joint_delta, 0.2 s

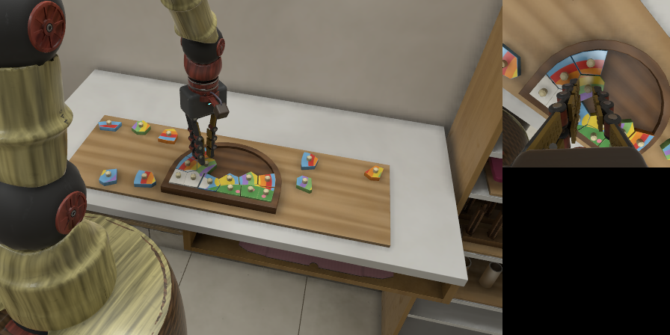R joints -3 10 40 101 0 30 -55, 511 23 75, 0 0 -100, 85 -53 0, 19. Torso joints 249. Base. Camera -235 -397 792, 69 28 -67, 42 -91 5

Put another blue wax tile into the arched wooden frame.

R453467502533499499436509 B500500500
